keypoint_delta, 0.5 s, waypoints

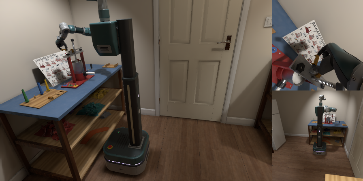R -683 253 1515, 8 91 41, -97 -1 22, 22, tips 15 22 124, 15 72 125, 6 45 63, -10 43 56, -22 41 51. Base. Camera 1349, -3 43 90, 100 7 0

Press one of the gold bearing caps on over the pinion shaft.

R529500542493499499524500496t504538486i506462484m500500500r500500500l500500500 B500500500
